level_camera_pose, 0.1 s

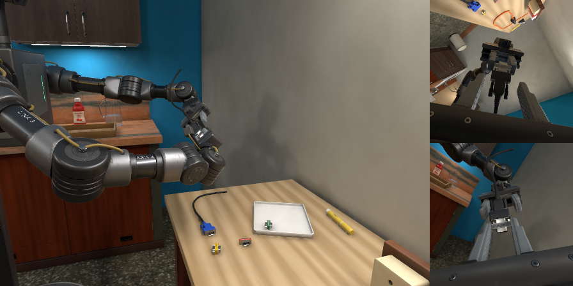R -44 215 918, -13 -17 98, 70 -72 -4, 30. L -60 194 964, 12 16 -98, 70 -72 -3, 55. Camera 440, 0 25 97, 100 0 0
R489554480487483598570428496030 L485548491512516402570428497055

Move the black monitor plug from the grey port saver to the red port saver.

R489554480487483598570428496000 L485549488
